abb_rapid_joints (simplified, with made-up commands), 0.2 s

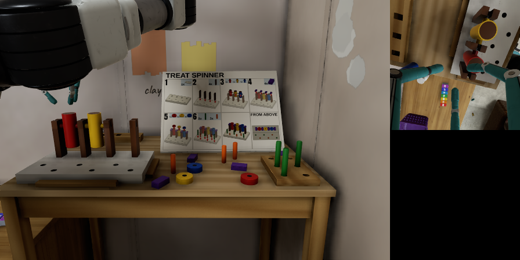R joints 113 24 -88 99 -72 97 87, 446 18 190, -1 -1 -100, -98 19 1, 51, tips 0 -32 199, 28 16 199, -28 16 199. Torso joints 284. Camera -298 -439 287, 97 9 -24, 9 -100 -1
MoveAbsJ [113.3,23.7,-88.5,98.8,-72.2,96.5,87.3], v10, fine, tool0;
g_MoveTo 51.2;
Set_thumb [0.0,-31.7,199.0];
Set_index [27.7,16.0,199.3];
Set_middle [-27.8,16.2,199.3];
Set_torso [283.8];

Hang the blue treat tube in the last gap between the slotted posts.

MoveAbsJ [113.2,20.4,-90.3,92.4,-73.2,95.4,94.8], v150, fine, tool0;
g_MoveTo 51.5;
Set_thumb [0.0,-31.3,198.9];
Set_index [27.8,16.2,199.3];
Set_middle [-27.5,15.9,199.2];
